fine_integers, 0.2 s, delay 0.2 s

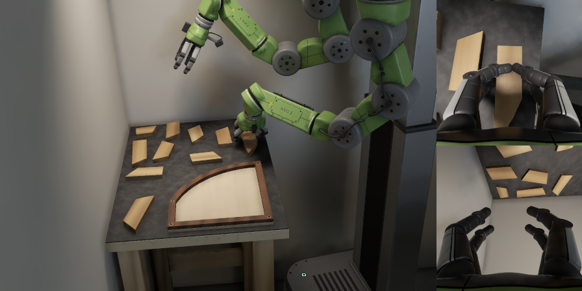R 523 -322 279, 51 -9 -85, 19 98 0, 60, tips 18 -38 147, 18 38 147, -18 38 147, -18 -38 147. L 328 -216 27, -2 -59 -81, -100 4 0, 0, tips 18 11 140, 18 -2 137, -18 -30 146, -18 29 146. Base. Camera 715 1393 910, -15 -86 -49, -98 20 -6
52333,-32160,27913,2446,25823,-630,6041,1842,-3848,14667,1842,3793,14674,-1842,3792,14674,-1842,-3789,14674,32813,-21569,2742,18130,-18928,5971,0,1842,1114,14002,1842,-246,13706,-1842,-2960,14593,-1842,2942,14584,0,0,0

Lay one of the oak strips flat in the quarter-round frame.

52328,-32154,27916,2447,25827,-630,6069,1842,-3839,14667,1842,3782,14681,-1842,3782,14681,-1842,-3782,14681,33597,-20559,7100,17094,-19675,5648,274,1842,800,13768,1842,206,13311,-1842,575,13123,-1842,-547,13116,6,-2,0
